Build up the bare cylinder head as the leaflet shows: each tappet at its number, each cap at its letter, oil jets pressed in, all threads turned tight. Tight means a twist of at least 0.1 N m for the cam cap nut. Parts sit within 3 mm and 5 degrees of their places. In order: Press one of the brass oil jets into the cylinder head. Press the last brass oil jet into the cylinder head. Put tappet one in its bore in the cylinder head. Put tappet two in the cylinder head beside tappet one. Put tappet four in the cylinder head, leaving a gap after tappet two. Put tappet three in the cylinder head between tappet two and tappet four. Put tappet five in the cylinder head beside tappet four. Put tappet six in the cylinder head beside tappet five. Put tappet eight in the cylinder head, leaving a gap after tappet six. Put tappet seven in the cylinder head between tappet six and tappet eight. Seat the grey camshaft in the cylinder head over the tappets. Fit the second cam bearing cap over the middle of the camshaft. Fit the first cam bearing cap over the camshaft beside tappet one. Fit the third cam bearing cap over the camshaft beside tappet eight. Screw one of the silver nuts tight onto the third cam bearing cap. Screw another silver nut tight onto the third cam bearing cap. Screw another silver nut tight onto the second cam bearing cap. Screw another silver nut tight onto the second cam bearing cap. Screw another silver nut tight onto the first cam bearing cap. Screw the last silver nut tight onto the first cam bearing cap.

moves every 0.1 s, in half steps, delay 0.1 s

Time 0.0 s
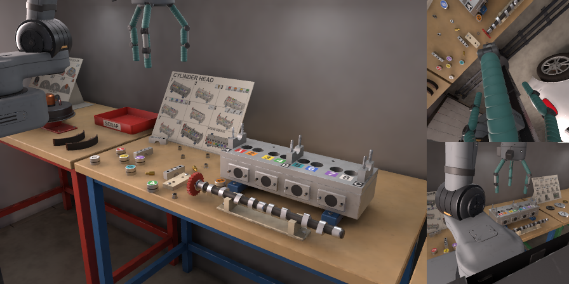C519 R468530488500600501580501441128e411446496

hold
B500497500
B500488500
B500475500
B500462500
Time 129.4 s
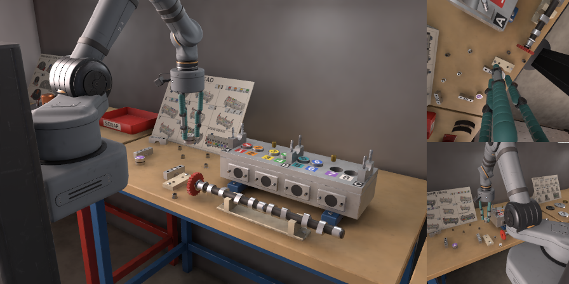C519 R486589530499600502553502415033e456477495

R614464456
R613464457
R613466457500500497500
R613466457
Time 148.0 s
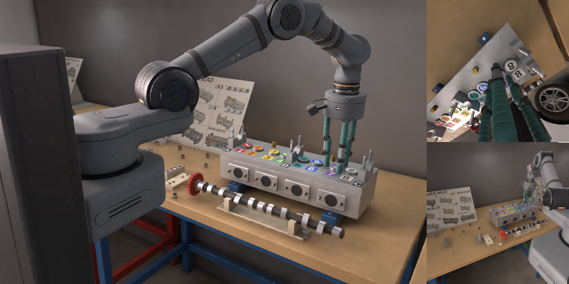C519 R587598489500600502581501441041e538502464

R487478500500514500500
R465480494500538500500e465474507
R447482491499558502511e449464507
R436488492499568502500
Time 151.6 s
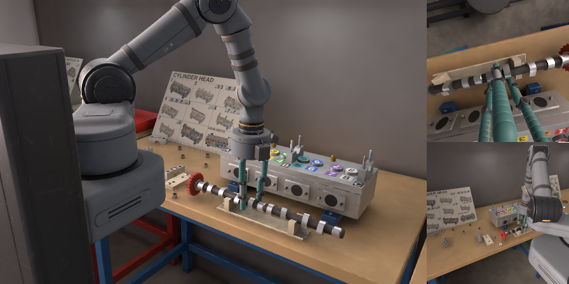C519 R526621478499600500401499511039e503494469

R500482500
R502460501
R512428513500500497500
R523408528
R533408541
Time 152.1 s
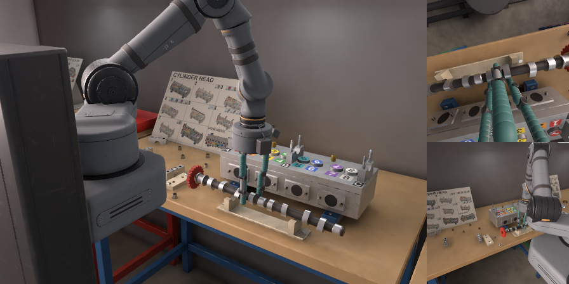C519 R527614479498600500401498511039e500489468

R539404549
R544406553
R542412552
R540422552
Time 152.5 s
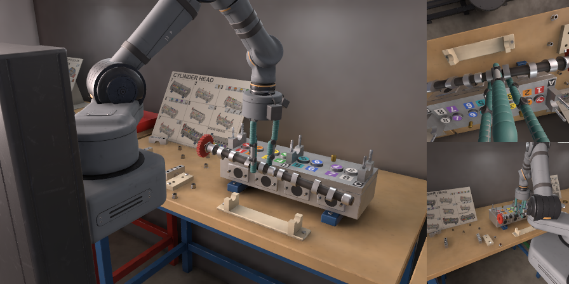C519 R535596490498600500401498510039e497483469

R543426558
R548438564
R552456568
R555482571
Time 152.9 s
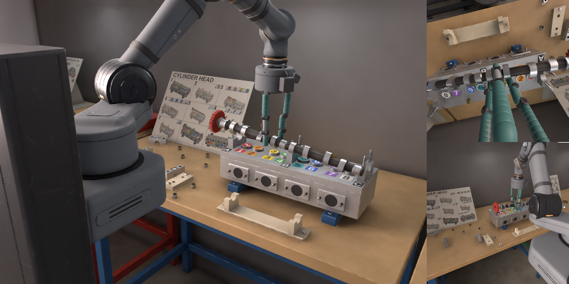C519 R544582502498600499401498510039e500483474

R550504564
R537538550
R518558528
R509540508503490497500
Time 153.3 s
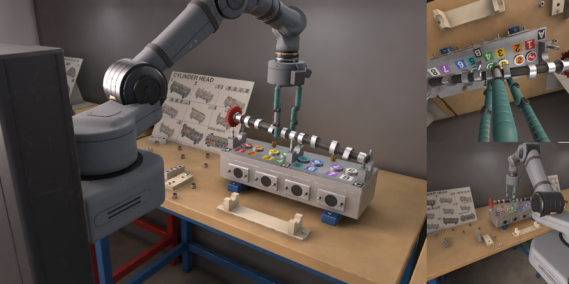C519 R553584515498600499401498515038e510493481

R500500500500500500500
R501498498
hold
hold
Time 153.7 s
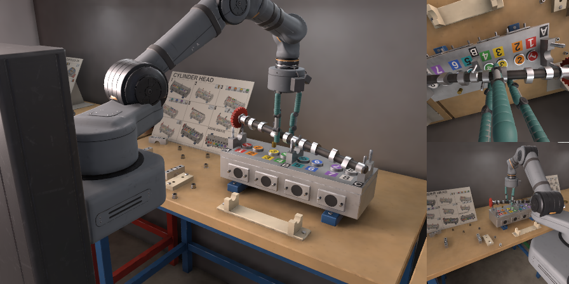C519 R553587516497600499401498516038e511495482

hold
hold
hold
hold
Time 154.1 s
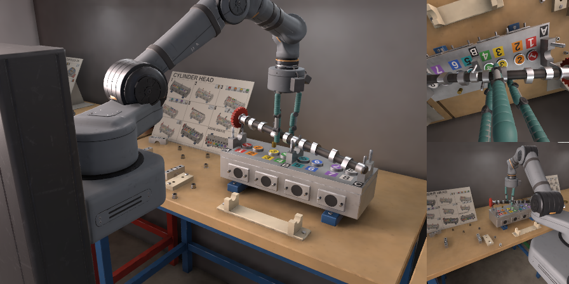C519 R553587516498600499401498516038e510495482

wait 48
R500490497
R500484497
R500476497498496496500
R501466496495496493500
R503462497492498491500
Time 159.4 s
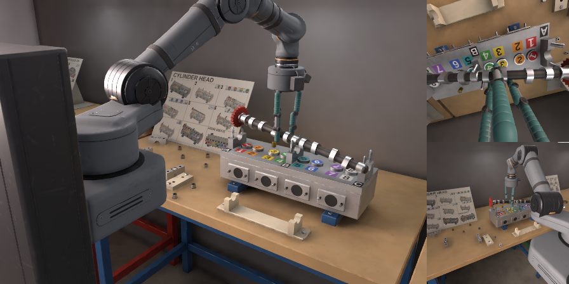C519 R553586516499600498401500515038e510494482

R501462498491500489500
R497464500494500492500
R496466499497498495500
R495476496
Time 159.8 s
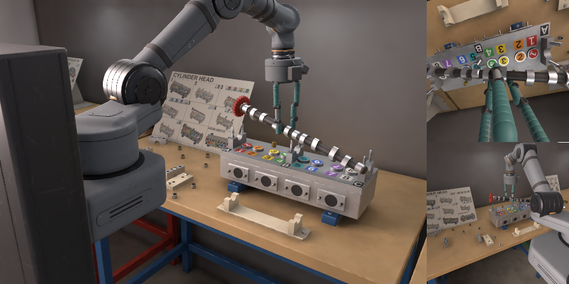C519 R554580516505600494401506515039e507492483

R498484496
hold
hold
hold
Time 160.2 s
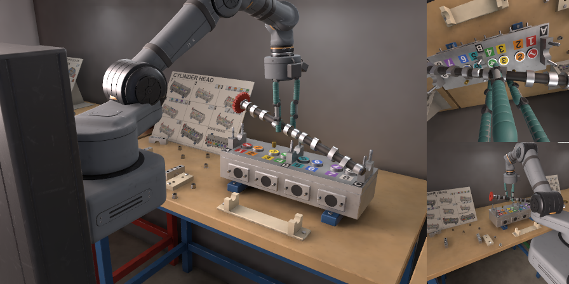C519 R554579516505600494401506515039e506491483

hold
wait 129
R498488499498500499500
R498488499498502499500
hold
